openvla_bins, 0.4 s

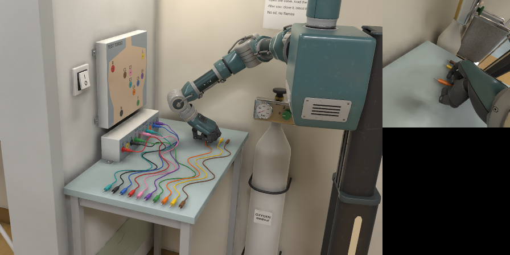R 59 51 1714, 2 76 65, 98 10 -15, 15, tips 17 26 107, 17 68 108, 7 44 72, -10 41 65, -22 40 58. Base. Camera 656, 4 -93 -36

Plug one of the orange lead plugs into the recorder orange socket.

127 132 128 128 128 128 38 129 129 127 128 128 128 128 128 128 128 127 129 128 127 129 128 128 128
